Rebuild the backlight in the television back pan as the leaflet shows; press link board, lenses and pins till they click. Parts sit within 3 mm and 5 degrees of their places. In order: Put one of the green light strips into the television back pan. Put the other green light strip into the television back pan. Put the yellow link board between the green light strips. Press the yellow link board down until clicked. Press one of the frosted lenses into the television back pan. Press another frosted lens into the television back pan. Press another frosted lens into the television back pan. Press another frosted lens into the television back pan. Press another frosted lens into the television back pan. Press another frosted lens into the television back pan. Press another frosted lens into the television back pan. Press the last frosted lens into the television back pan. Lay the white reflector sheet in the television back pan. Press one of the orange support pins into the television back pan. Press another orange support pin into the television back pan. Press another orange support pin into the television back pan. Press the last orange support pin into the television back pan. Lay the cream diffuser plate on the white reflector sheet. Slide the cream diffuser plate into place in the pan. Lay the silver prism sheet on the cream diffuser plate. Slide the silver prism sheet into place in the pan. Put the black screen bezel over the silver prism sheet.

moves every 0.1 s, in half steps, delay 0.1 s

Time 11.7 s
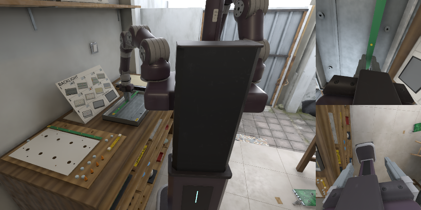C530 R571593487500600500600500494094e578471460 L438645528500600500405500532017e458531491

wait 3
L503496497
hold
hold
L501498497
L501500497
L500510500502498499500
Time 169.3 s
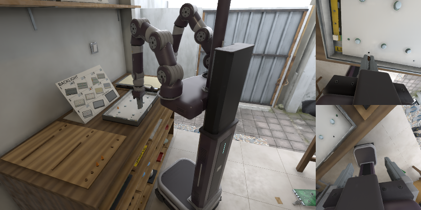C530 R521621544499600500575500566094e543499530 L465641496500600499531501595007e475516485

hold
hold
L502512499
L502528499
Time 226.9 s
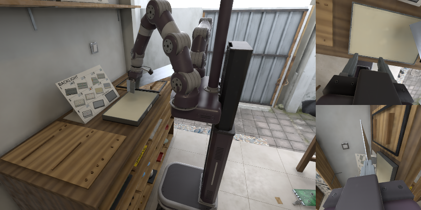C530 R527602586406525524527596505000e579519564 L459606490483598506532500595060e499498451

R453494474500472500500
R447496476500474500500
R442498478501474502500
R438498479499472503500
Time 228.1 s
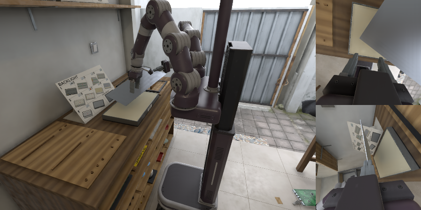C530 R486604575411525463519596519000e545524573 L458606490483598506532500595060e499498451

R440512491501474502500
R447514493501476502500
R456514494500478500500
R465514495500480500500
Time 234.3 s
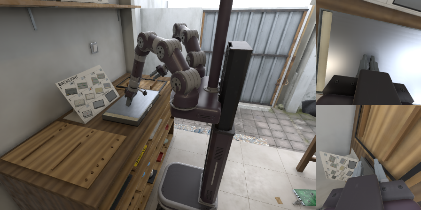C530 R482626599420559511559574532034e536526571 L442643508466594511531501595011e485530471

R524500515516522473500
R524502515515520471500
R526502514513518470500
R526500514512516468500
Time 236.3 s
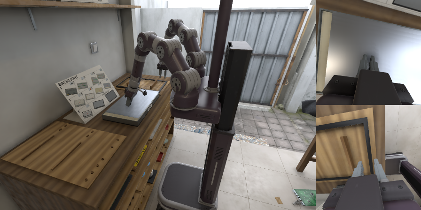C530 R507631610498600504596503472034e528521565 L442643508466594511532500595011e485530471

R506518498495504498500
hold
hold
L501498497
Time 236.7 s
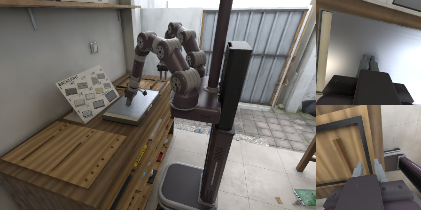C530 R508635610500600499595499468034e528525568 L441643508466594511532500595011e485530471

hold
hold
L501500497
L501502497
L501504497
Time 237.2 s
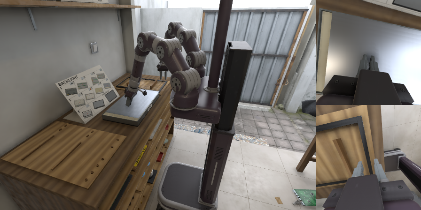C530 R508635610500600500595500468034e528525568 L441643508466594511532501595011e485531471

L501504497
L502504495
L504504488
L504504482
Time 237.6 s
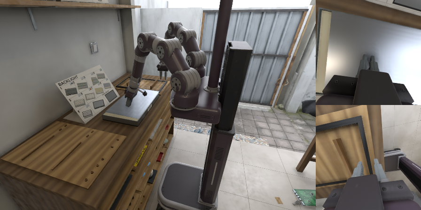C530 R508635610500600500595500468034e528525568 L441644508466593511532500595011e485531471

L500504475
L493500475
L493502473
L493502475
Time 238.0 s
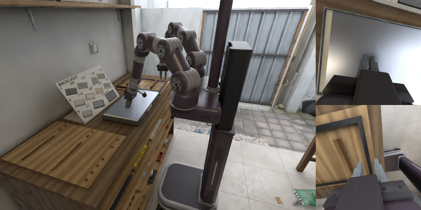C530 R508635610500600500595500468034e528525568 L441644504466593511532500595011e484531469

L495502474
L493504475
L493504475
L495500479500500500500
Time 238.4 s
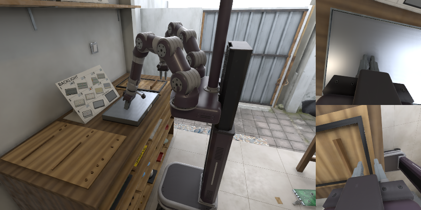C530 R508635610500600500595500468034e528525568 L439645499466593511532500595010e483531466

hold
hold
hold
hold
R499512498 L503474497
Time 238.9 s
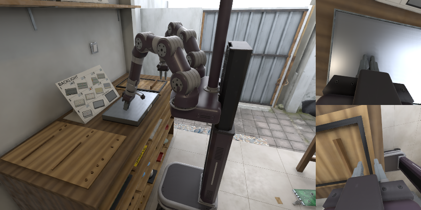C530 R508635610500600500595500468034e528525568 L439645497466594511532500595010e483530465

R499528496 L509446495499500498512
R499536496 L521418493498500494500
R499536498503500501500 L534408488497500491517
R497536499 L547404482496500489500
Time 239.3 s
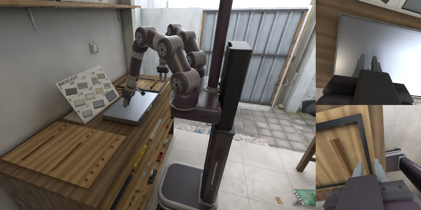C530 R508640610501600499595499468034e527528569 L441635496468594510532500595022e484521463

R499536496 L556408478495500485515
R499534496 L559414475494500483500
R499532498 L558420478495500485507
R499528498 L547436484495500487500
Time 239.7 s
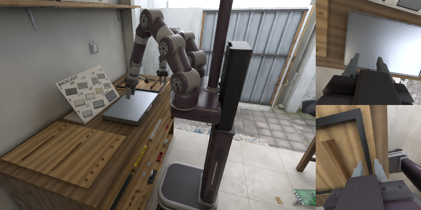C530 R507647610500600500595500468034e525534572 L449618493475597508532500595053e492504457

R501522497 L534456488497500491500
R499512498 L518476492
L507490495499500496500
hold
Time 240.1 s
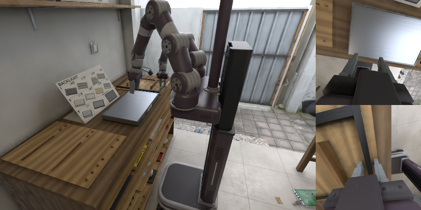C530 R507653610500600500595500468034e524538573 L458607490482598505532500595060e498498451

hold
hold
R503498497500500500466
hold
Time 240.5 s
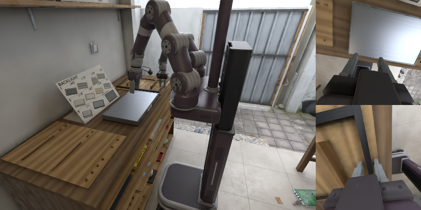C530 R507653610500600501595500468034e524538573 L458607490484599505532500595060e498498452

hold
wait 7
R499482498
R501464497
R499444498
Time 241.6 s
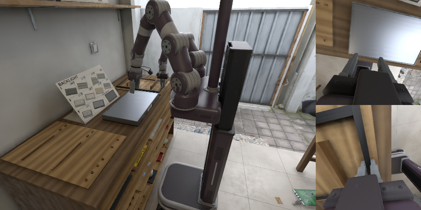C530 R507652610500600500595500468016e525538573 L458607490484599505532500595060e498498452

R503436497
R514438493501498502500
R530448488501496502500
R544466481500492500500
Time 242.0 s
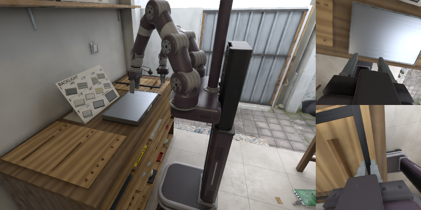C530 R508641609500600501595500469016e527528569 L458607490484599505532500595060e498498451

R557482476500490500500
R566490471500488500500
R571490467498486501500
R575488459498482501500
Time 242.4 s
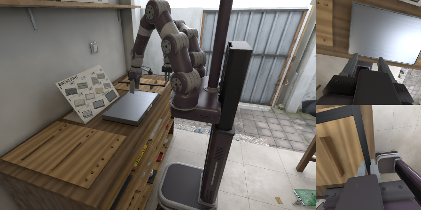C530 R517637606500600501597500475016e533521567 L458607490484599505532500595060e498498452

R575486453501478502500
R563486451501474502500
R546488450500472500500
R526490453499470498500
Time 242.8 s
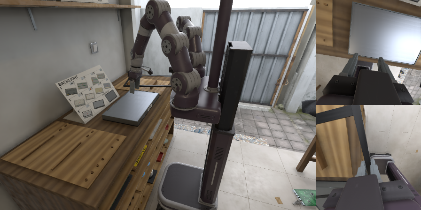C530 R533634597499600501600501493016e542515563 L458607490484599505532500595060e498498452

R508490457500470500500
R490492459498470501500
R478492461499472503500
R466494463501472502500
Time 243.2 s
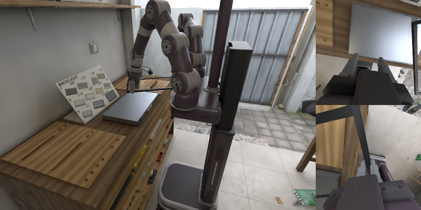C530 R536633588500600501599500515016e543511559 L458607490484599505532500595060e498498452

R455494467501470502500
R444496466498470501500
R436494469499470503500
R429496472499470503500
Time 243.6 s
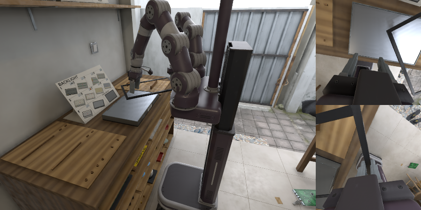C530 R528632582501600501594499534016e537510555 L458607490484599505532500595060e498498452

R423498474499470503500
R417498476499470503500
R416498478499470504500
R413500481499470504500
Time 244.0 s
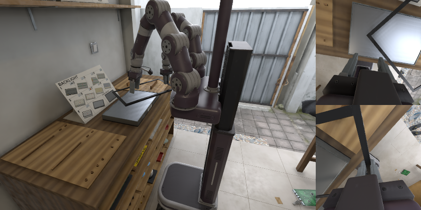C530 R511632576501600501583499556016e527511551 L458607490484599505532500595060e498498452

R411502482499470503500
R411502482497470503500
R413502486498472505500
R418504488499472504500
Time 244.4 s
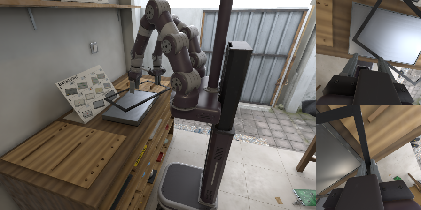C530 R493633572501600501568499573016e517514547 L458607490484599505532500595060e498498452

R422504489499472503500
R431506490499474503500
R440506493499476503500
R453506497499480503500
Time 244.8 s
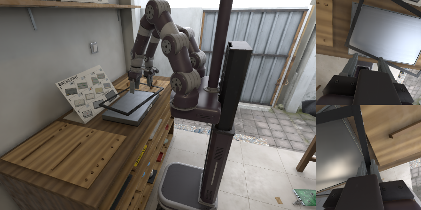C530 R477634570500600500552500586016e508519545 L458607490484599505532500595060e498498452

R463504498499482503500
R472504497499484503500
R478504499499486503500
R485506499499488503500
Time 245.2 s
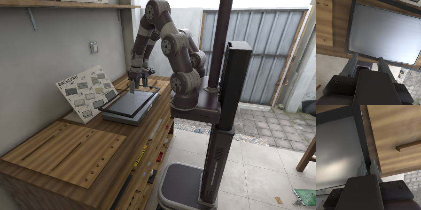C530 R468636570500600500539500592016e504523545 L458607490484599505532500595060e498498452

R487504498499490503500
hold
hold
hold
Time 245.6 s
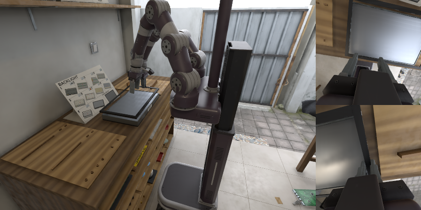C530 R465637570499600500532501595016e502525545 L458607490484599505532500595060e498498452

hold
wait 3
R501504496
R500510494
R500512494
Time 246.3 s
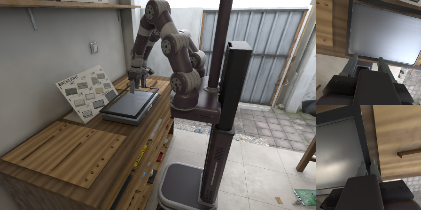C530 R465638570499600500532501595016e502525545 L458607490484599505532500595060e498498452

R500510494
R500508494500500500500
R502506495
R503506497500500500500
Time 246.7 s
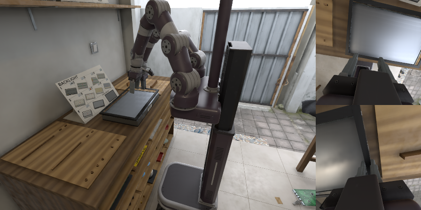C530 R465640569499600500532500595016e501527545 L458607490484599505532500595060e498498452

R501504497
R502504499501498502500
R503504503
R506506504501498502500
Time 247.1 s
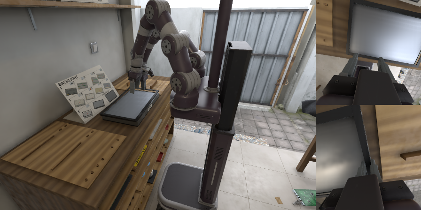C530 R465642569499600500532500595016e500528545 L458607490484599505532500595060e498498452

R504506505
R503510501501498502500
R502512499497498503500
R501514497
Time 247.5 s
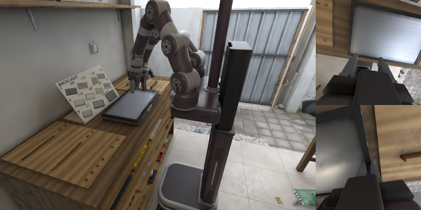C530 R466644570498600500531500595016e500529547 L458607490484599505532500595060e498498452

R499510498496500501500
R499504498
R502500499
hold
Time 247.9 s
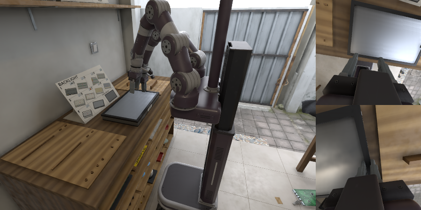C530 R466647570498600498531502595016e500532548 L458607490484599505532500595060e498498452

hold
hold
R501498497501500502511
hold
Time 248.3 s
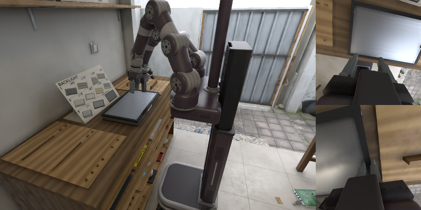C530 R466647571498600498531502595016e500532548 L458607490484599505532500595060e498498452

hold
hold
R501484497
R503462497
R513436494
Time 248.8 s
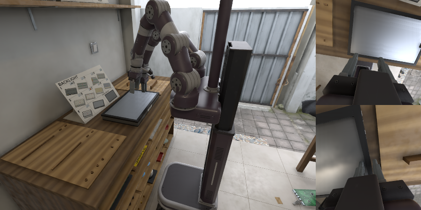C530 R466646570497600499531502595027e500531548 L458607490484599505532500595060e498498452

R528418488 L503498497
R542406486
R549404483
R545418482
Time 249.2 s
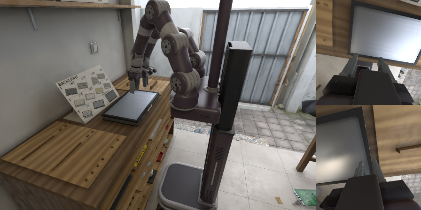C530 R471631569496600499531502595027e508518544 L458607490484599505532500595060e498498452

R533438486
R520462491
R511482494
hold
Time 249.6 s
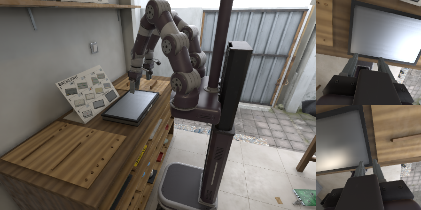C530 R478617567496600499531502595027e516507539 L458607490484599505532500595060e498498452

hold
hold
hold
hold
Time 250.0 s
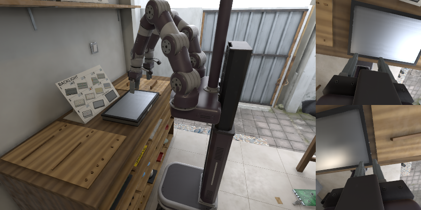C530 R478617567497600499531502595027e517507539 L458607490484599505532500595060e498498452

hold
hold
hold
hold
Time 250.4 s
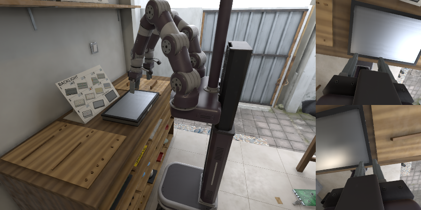C530 R478617566497600499531502595027e516507539 L458607490484599505532500595060e498498452

hold
hold
hold
hold
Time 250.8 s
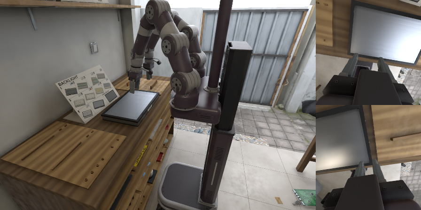C530 R478617566497600499531502595027e516507539 L458607490484599505532500595060e498498452

done
